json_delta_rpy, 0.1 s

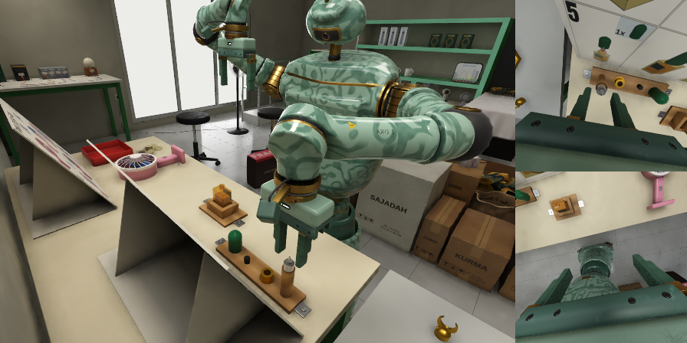R 384 -148 318, 0 0 -100, 0 -100 0, 110. L 620 276 112, -1 1 -100, 1 -100 -1, 36. Base. Camera 912 485 444, -63 -64 -45, -72 69 2

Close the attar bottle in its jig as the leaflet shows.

{"left": {"position": {"x": -0.1, "y": -0.3, "z": -2.6}}}
